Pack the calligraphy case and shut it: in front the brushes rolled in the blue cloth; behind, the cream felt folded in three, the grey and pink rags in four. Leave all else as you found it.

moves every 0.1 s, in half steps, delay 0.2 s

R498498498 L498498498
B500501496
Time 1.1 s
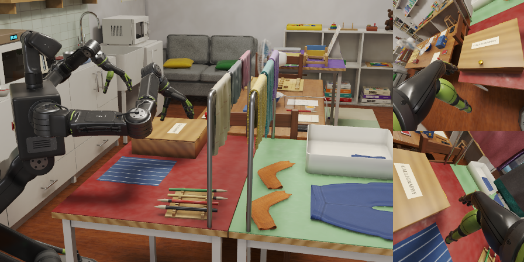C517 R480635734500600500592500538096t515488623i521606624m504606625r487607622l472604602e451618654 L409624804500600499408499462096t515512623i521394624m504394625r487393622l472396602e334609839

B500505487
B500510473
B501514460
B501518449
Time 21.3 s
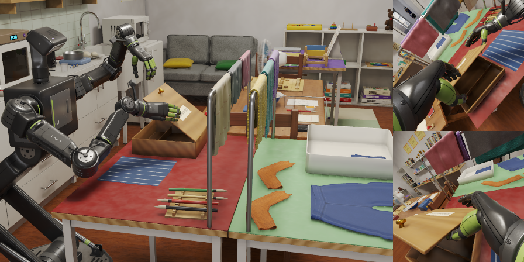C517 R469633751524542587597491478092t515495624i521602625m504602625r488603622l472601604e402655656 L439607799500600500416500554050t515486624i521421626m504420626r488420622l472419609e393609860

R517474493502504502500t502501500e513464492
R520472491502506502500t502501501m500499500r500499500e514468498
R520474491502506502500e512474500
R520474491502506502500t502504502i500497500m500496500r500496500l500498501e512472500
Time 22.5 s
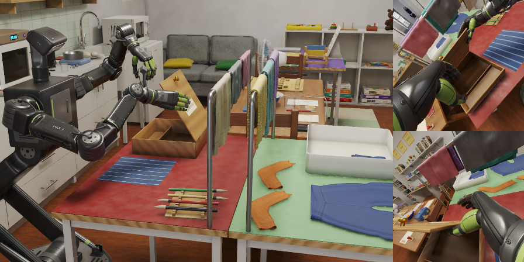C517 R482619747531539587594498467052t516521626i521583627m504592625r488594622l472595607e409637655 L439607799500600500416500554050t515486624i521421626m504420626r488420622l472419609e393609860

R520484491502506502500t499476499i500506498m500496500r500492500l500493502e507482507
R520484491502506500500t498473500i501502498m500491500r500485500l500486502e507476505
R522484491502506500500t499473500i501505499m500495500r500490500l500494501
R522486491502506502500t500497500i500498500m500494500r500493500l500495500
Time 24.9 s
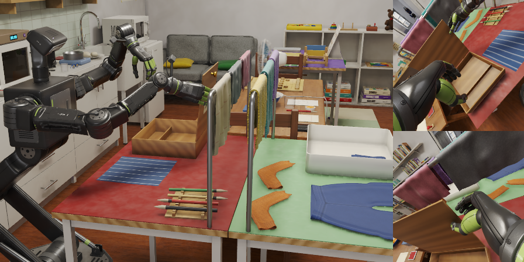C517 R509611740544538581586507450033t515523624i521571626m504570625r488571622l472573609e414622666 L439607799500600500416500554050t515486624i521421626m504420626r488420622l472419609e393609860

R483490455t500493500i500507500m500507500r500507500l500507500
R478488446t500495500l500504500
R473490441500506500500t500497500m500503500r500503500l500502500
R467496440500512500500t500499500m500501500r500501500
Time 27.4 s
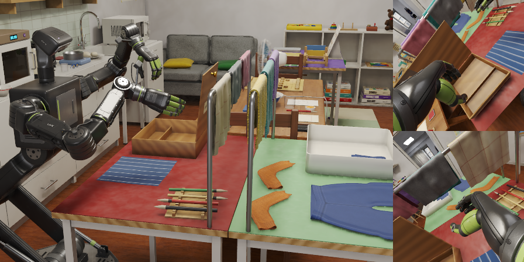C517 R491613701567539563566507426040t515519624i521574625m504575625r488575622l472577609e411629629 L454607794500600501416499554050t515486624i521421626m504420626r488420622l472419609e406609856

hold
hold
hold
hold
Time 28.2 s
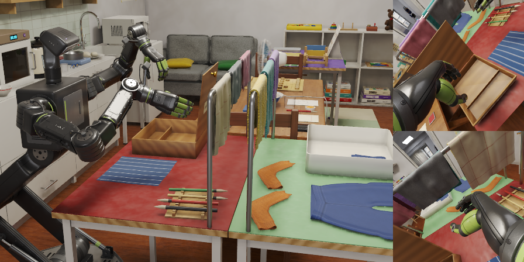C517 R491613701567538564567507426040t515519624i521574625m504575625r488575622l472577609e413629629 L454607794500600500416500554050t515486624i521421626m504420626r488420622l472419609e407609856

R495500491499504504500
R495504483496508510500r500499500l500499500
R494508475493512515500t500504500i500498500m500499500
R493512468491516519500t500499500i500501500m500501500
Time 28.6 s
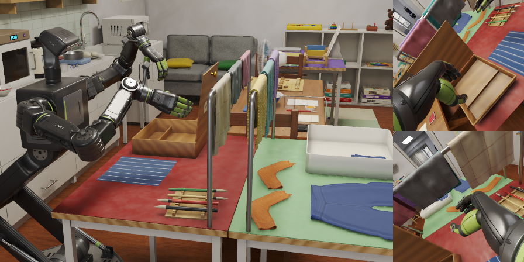C517 R491613700567540562565508424040t515519624i521574625m504575625r488575622l472577609e413628629 L453607794500600500416500554050t515486624i521421626m504420626r488420622l472419609e406609856

R491516466490518523500t500504500i500498500m500499500
R492522464490520525500t500499500i500501500m500501500r500499500l501499500
R492524462490520525500t500504500i500498500m500499500e502472498
R494526461490520525500t500499500i500501500m500501500e499462494
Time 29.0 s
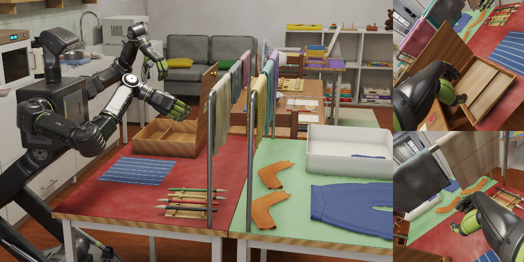C517 R489617693567554551554511416037t515521624i521573625m504574625r488575622l472577609e414624629 L453607794500600500416500554050t515486624i521421626m504420626r488420622l472419609e406609856

R495528459490520525500t500503500i500498500m500499500e497458495
R495530459490520525500t500499500i500501500m500501500r500499500l500499500e497462495
R497534459490520525500t500504500i500498500m500499500e498460500
R498536459490520525500t500499500i500501500m500501500e498458502
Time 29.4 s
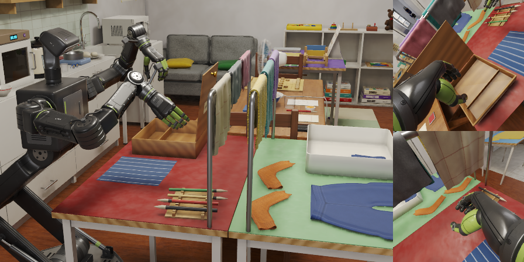C517 R489624684562569536538513409036t515523624i521572625m504574625r488574622l473576609e414616629 L453607794500600500416500554050t515486624i521421626m504420626r488420622l472419609e406609856

R499536457490520523500t500503500i500498500m500499500e497458504
R501536458491518521500t500497500i500501500m500498500e499472504
R505544454492518523500e503476509
R509548455492516523500t500498500i500501500m500501500r500499500l500499500e506488511
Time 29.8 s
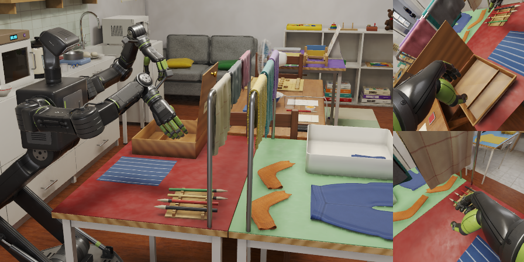C517 R489633674553582522522512403034t515524624i521572625m504574625r488573622l473575609e413608629 L453607794500600500416500554050t515486624i521421626m504420626r488420622l472419609e407609856

R516550454491516521500i500499500m500499500
R520558453491516521500i500499500
R526560450493518519500
R528562450493518519500m500501500
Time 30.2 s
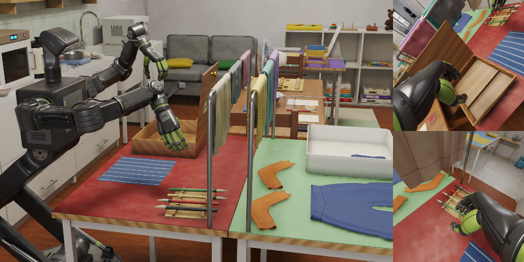C517 R491644664541591510508508401036t515522624i521572625m504573625r488572622l473574609e416608632 L453607794500600500416500554050t515486624i521421626m504420626r488420622l472419609e406609856

R525556455493514517500t500505500i500498500m500499500
R520548463494510513500t500499500i500501500m500501500
R515536472494508509500t500503500i500498500m500499500
R509522481495506505500t500498500i500501500
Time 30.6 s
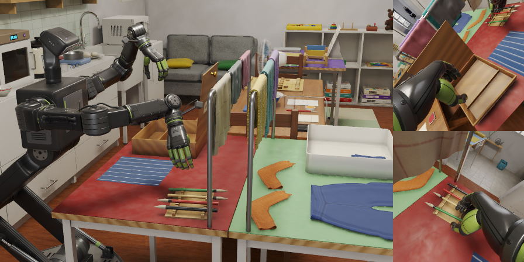C517 R498659653527596501495502400032t515524624i521571625m504572625r488572622l473574609e420613639 L453607794500600500416500554050t515486624i521421626m504420626r488420622l472419609e406609856

R504510488497504504500
Ri500501500
hold
hold
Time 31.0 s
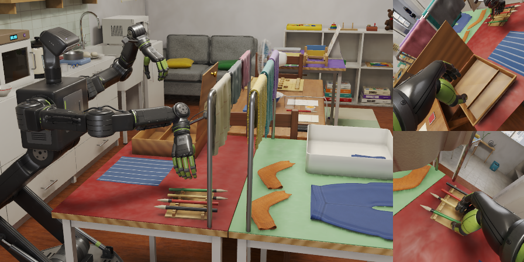C517 R499663650524597498491500400034t515523624i521571625m504572625r488572622l473574609e422614642 L453607794500600500416500554050t515486624i521421626m504420626r488420622l472419609e406609856

R500504498
R502514498l500499500
R505524497t500505499i500498500m500499500
R507530495500500498500t500499500i500501500m500501500r500499500
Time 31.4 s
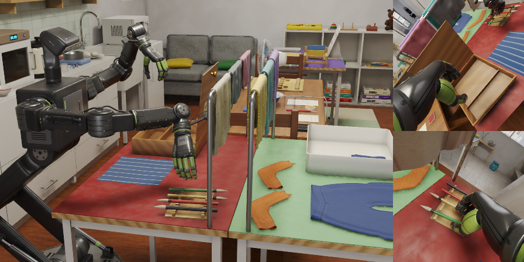C517 R500664650524597498492500400034t515522624i521572625m504572625r488572622l473574609e422615642 L453607794500600500416500554050t515486624i521421626m504420626r488420622l472419609e406609856

R509534495t500504500i500498500m500499500
R509536495t500498500i500501500m500501500
R507532497t500503500i500498500m500499500
R505526497t500498500i500500501
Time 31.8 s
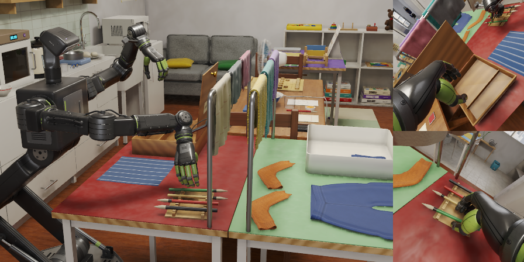C517 R502672649524597498492500400031t515525624i521570625m504571625r488571622l473573609e423619644 L453607794500600500416500554050t515486624i521421626m504420626r488420622l472419609e406609856

R505518497i500499500
R503512496
hold
R498500500i500501500
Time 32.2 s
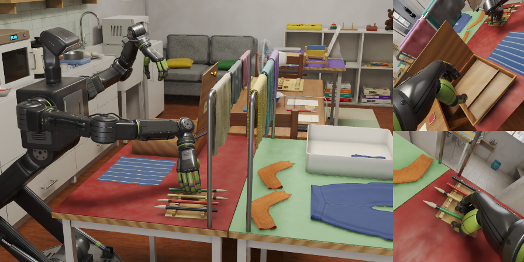C517 R503677649524597498492500400032t515523624i521570625m504571625r488571622l473573609e423622645 L453607794500600500416500554050t515486624i521421626m504420626r488420622l472419609e406609856

hold
R498498500500498500500
hold
hold
R496498497t500504500i500495500m500496500r500495500l500495500
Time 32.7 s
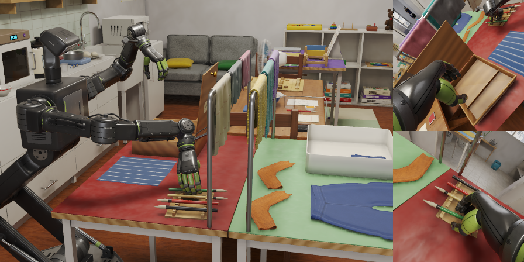C517 R503677649524597498492500400033t515523624i521570625m504571625r488571622l473573609e423622645 L453607794500600500416500554050t515486624i521421626m504420626r488420622l472419609e406609856

hold
R496496497500502500500i500495500m500496500r500495500l500495500
Rt500503500i500495500m500496500r500495500l500495500
Rt500503500i500495500m500496500r500495500l500495500
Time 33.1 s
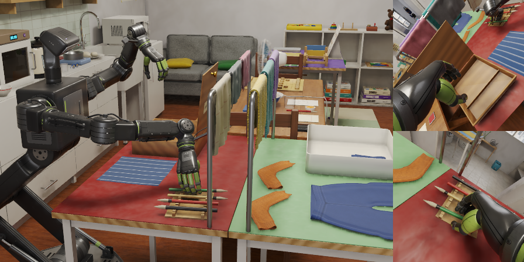C517 R503677649524597498492500400025t515527624i521566625m504567625r488566622l472568609e423622645 L453607794500600500416500554050t515486624i521421626m504420626r488420622l472419609e406609856

Rt500503500i500495500m500496500r500495500l500495500
Rt500503500i500495500m500496500r500495500l500495500
Rt500503500i500495500m500496500r500495500l500495500
Rt500504500i500495500m500496500r500495500l500495500
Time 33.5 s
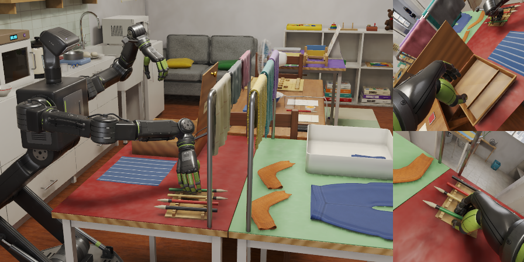C517 R503677649524597498492500400017t515529624i521560625m504563625r488561622l472563609e423622645 L453607794500600500416500554050t515486624i521421626m504420626r488420622l472419609e406609856

Ri500494500m500496500r500495500l500495500
Rt499504500i500499499m500496500r500495500l500495500
Rt499504500i500500499m500496500r500495500l500496500
R498500500t500499500m500496500r500499499
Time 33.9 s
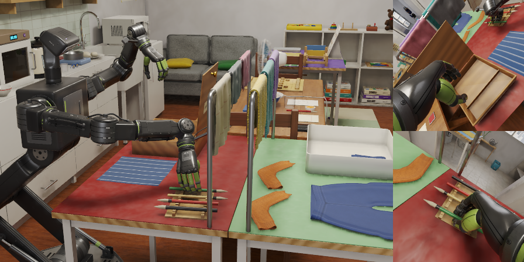C517 R503677649524597498491500400008t515533624i521556626m504557625r488554622l472556609e423622645 L453607794500600500416500554050t515486624i521421626m504420626r488420622l472419609e406609856

Rm500498500r500500499
Rt500506498i500497499m500500499r500497499
Rt501513497i500495499m500499499r500499499
Rt501517495i499493497m500497498r500498499
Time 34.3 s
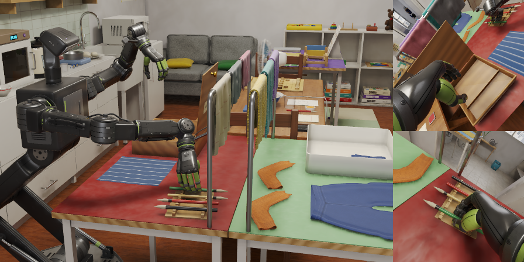C517 R503677649524597498492500400007t515534624i521555625m504556625r487554622l472553609e423622645 L453607794500600500416500554050t515486624i521421626m504420626r488420622l472419609e406609856

Rt501515495r500497499
Ri499492497m500496498l501499500
Rt501513496
R496490497r501496498
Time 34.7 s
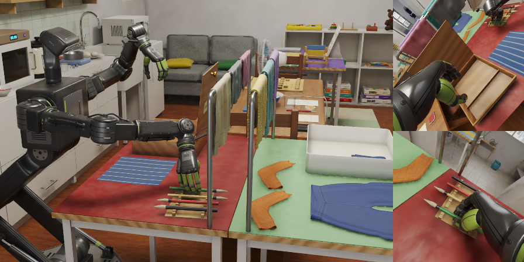C517 R503677649524597498492500400005t515536624i520556625m504556625r487554622l472553609e423622645 L453607794500600500416500554050t515486624i521421626m504420626r488420622l472419609e406609856

R494470499
R492452501500498498500
R488448500500494500500i500497499r500499500
R481454505500486500500t501508497i500496499m500499500
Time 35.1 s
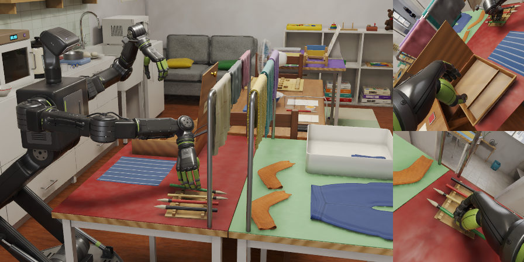C517 R502670649525597498493500400000t515542622i520552624m504552623r488550620l473552609e423619643 L453607794500600500416500554050t515486624i521421626m504420626r488420622l472419609e406609856

R473468518502474500500t500499502i501499501m500499502r500500501
R477484517502476500500i501498501
R489494506t500500501m500499501
hold
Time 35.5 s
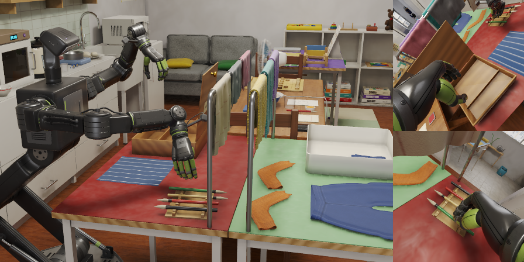C517 R498664652525597502507500400000t515541624i521553626m504552625r488551621l473552609e419615636 L453607794500600500416500554050t515486624i521421626m504420626r488420622l472419609e406609856

Rt501508497i499495498m500498499
R498500498500502500500t500505498i499497498m500500499r500502500l499502500
R501502496500504500500t500496500i500505500m500508501r499509501l498509501
R503504496500508500500t500486501i500514501m500515502r500514501l499515500
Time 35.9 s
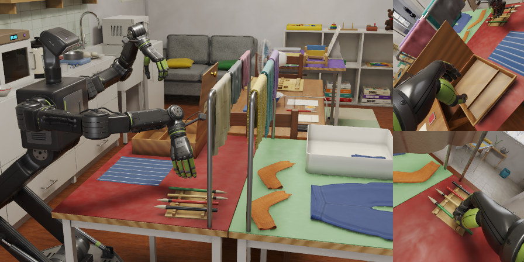C517 R498665652524597502507500400000t515542624i521552625m504551625r488551621l473553609e419615636 L453607794500600500416500554050t515486624i521421626m504420626r488420622l472419609e406609856

R505508495500510500500t500483501i500517501m500514500r500517500l500515500
R507510493500512500500i500512500m500511500r500511499
R507512493500514500500l501506500
R507512495500516500500m500503500
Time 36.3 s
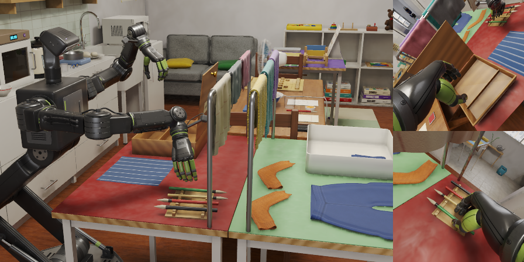C517 R500667651524597500499500400027t515526624i521568626m504567625r487569621l472570610e420616639 L453607794500600500416500554050t515486624i521421626m504420626r488420622l472419609e406609856

R507512497500516500500
R505512497498512500500
R503512496498508500500
R503514496
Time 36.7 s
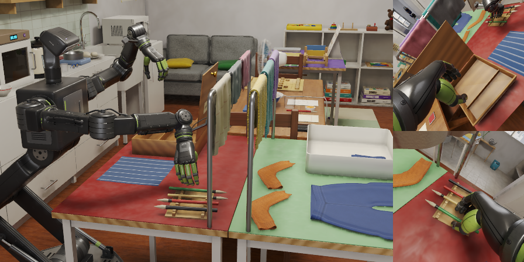C517 R501670650524597497489500401029t515525624i521569626m504569625r487570621l472572610e423618645 L453607794500600500416500554050t515486624i521421626m504420626r488420622l472419609e406609856

R504514499
R503514496
R502514498
R502514498
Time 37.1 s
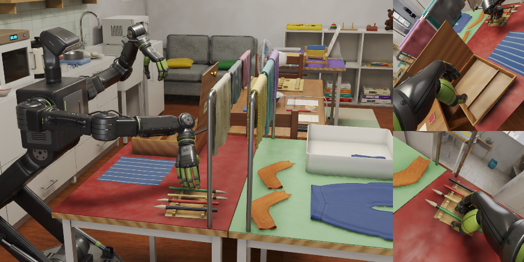C517 R502673650524597497488500401029t515525624i521569626m504569625r487570621l472572610e424620646 L453607794500600500416500554050t515486624i521421626m504420626r488420622l472419609e406609856

R500514498
R500514498
R500514498
R500510500
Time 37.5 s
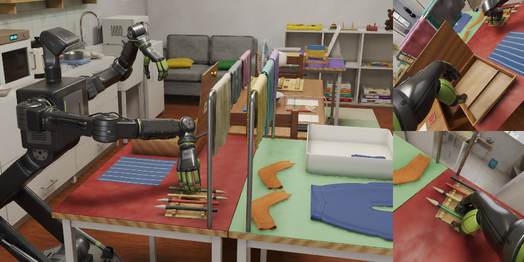C517 R503677650524597497488500401029t515525624i521569626m504569625r487570621l472572610e424622647 L453607794500600500416500554050t515486624i521421626m504420626r488420622l472419609e406609856

R498506500
hold
hold
R498498498
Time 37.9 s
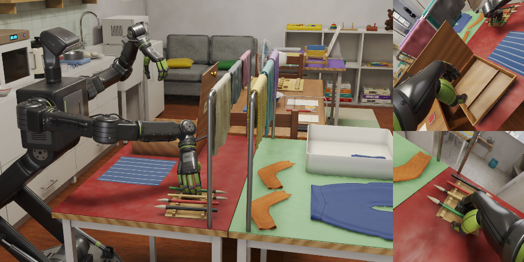C517 R503679650524597497488500401029t515525624i521569626m504569625r487570621l472572610e424623648 L453607794500600500416500554050t515486624i521421626m504420626r488420622l472419609e406609856

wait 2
Rt500506500i500494500m500495500r500496500l500495500
hold
Rt500506500i500494500m500495500r500496500l500495500
Rt500505500i500494500m500495500r500496500l500494500
Rt500504500i500494500m500495500r500496500l500494500
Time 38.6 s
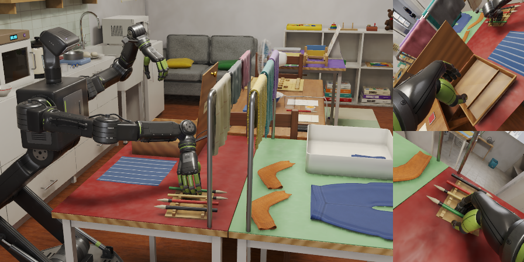C517 R503679650524597497488500401019t515530625i521563626m504564625r487566621l472567610e424623648 L453607794500600500416500554050t515486624i521421626m504420626r488420622l472419609e406609856

Rt500504500i500493500m500495500r500496500l500494500
Rt500505500m500495500r500495500l500494500
Rt500505500i500499499m500495500r500496500l500494500
Rt500505500m500495500r500495500l500494500
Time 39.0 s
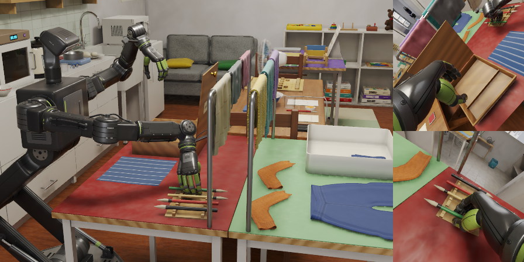C517 R503679650524597497488500401009t515535625i521558626m504559625r487561621l472560610e424623648 L453607794500600500416500554050t515486624i521421626m504420626r488420622l472419609e406609856

Rt500500499m500495499r500495500
Rt500504498i499496499m500499499r500492500l501498499
Rt501509497i499492498l501498499
Rt501515496i499491498m500499499
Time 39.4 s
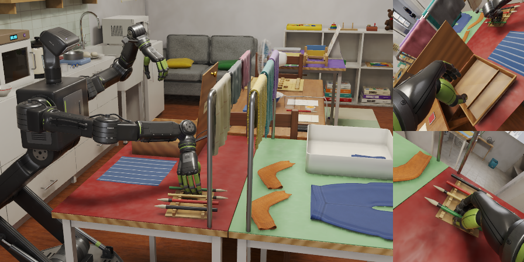C517 R503679650524597497488500401004t515537625i521558625m504553625r487555621l472555610e424623648 L453607794500600500416500554050t515486624i521421626m504420626r488420622l472419609e406609856

Rt501513496m500498499
Rt501510496i500495498
Rt501510496i500493497m500498499r500499500
hold
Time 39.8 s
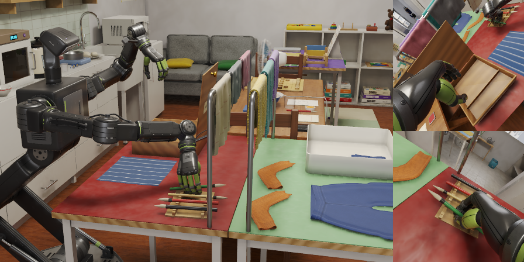C517 R503679650524597497488500401000t515544623i520554625m504552624r487550621l472554609e424623648 L453607794500600500416500554050t515486624i521421626m504420626r488420622l472419609e406609856

hold
R496484499
R496470499
R492460499
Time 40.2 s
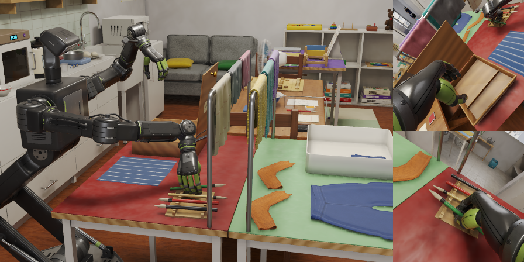C517 R503678650524597497488500401000t516544623i521554625m504552624r487549621l472554609e424622648 L453607794500600500416500554050t515486624i521421626m504420626r488420622l472419609e406609856

R488460502502496502500
R479462507501486506500
R468468511500478510500
R459476518502474514500
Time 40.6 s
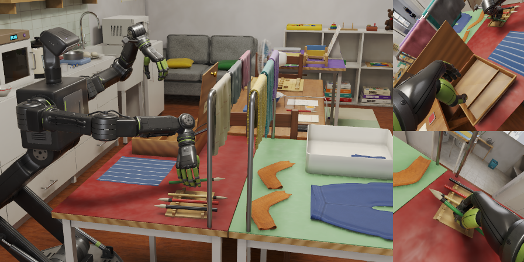C517 R501670651522598498492500400000t516544623i521554625m504552624r487549621l472554609e423617644 L453607794500600500416500554050t515486624i521421626m504420626r488420622l472419609e406609856

R454482523502472514500
R455490527500472510500
R457496528499472506500
R460500532499470506500
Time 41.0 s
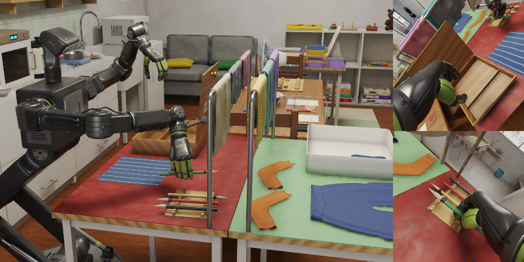C517 R493666655514599501510500401000t516544623i521554625m504552624r487549621l472554609e419614636 L453607794500600500416500554050t515486624i521421626m504420626r488420622l472419609e406609856

R462500536499470504500
R463500539499470504500
R465500541499470504500
R466500545499470504500
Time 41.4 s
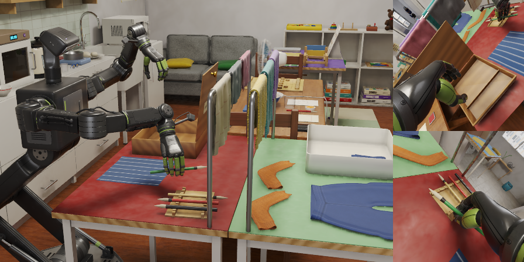C517 R484666663510599503532499405000t516544623i521554625m504552624r487549621l472554609e416613631 L453607794500600500416500554050t515486624i521421626m504420626r488420622l472419609e406609856

R466500547499470504500
R466500547499470504500
R466502547500468502500
R464502547498470502500
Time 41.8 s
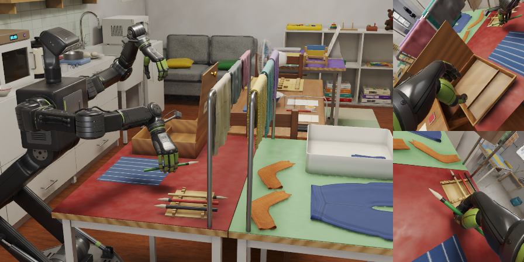C517 R477667673507600503553499415000t516544623i521554625m504552624r487549621l472554609e415612631 L453607794500600500416500554050t515486624i521421626m504420626r488420622l472419609e406609856

R464502547497470504500
R464502547499470504500
R462504545499470504500
R460504544500470502500
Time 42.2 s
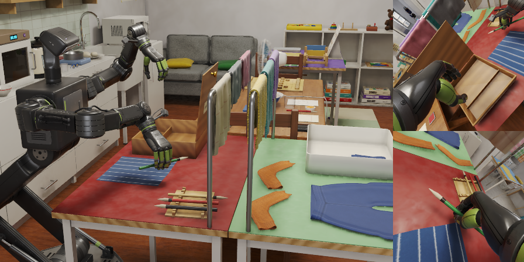C517 R469668683504600503571499430000t516544623i521554625m504552624r487549621l472554609e415612631 L453607794500600500416500554050t515486624i521421626m504420626r488420622l472419609e406609856

R458504544502472500500
R454506545502474500500
R452508545500474500500
R454510545500474500500
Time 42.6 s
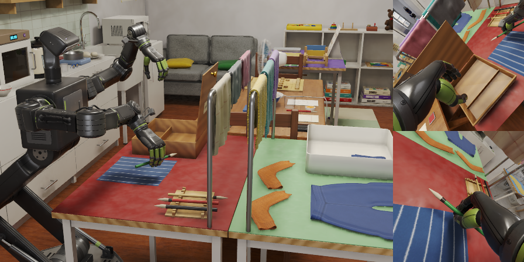C517 R459669695502600504586500449000t516544623i521554625m504552624r487549621l472554609e416612632 L453607794500600500416500554050t515486624i521421626m504420626r488420622l472419609e407609856

R454512545500474500500
R459514540500474500500i499492498
R464516535502474500500
R472518524502480502500i499492497
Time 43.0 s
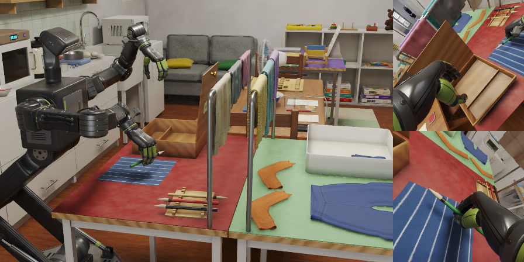C517 R450672704502600503594499467000t516544623i521554625m504552624r487549621l472554609e418613635 L453607794500600500416500554050t515486624i521421626m504420626r488420622l472419609e407609856

R479520515500486502500
R487520508500492500500
R493516505
R496508501
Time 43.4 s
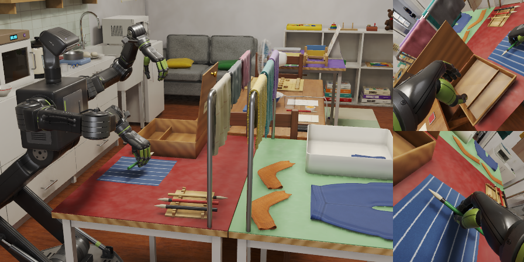C517 R445677708501600504598500478000t515544623i520554625m504552624r487549621l472554609e419616636 L453607794500600500416500554050t515486624i521421626m504420626r488420622l472419609e407609856

hold
Ri500492497
hold
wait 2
R500500498
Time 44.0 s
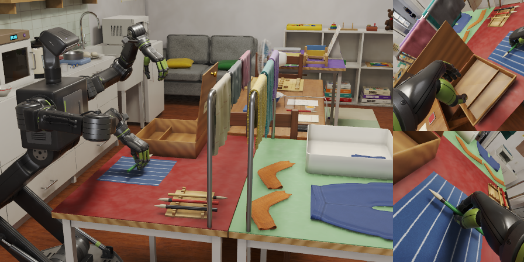C517 R445678709501600504598500478000t515544623i521553625m504552624r487549621l472554609e419617636 L453607794500600500416500554050t515486624i521421626m504420626r488420622l472419609e407609856

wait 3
R498498500
R498498502500498500500
R499498504498496500500
R499500504498494500500
R499502504498492500500l500501500
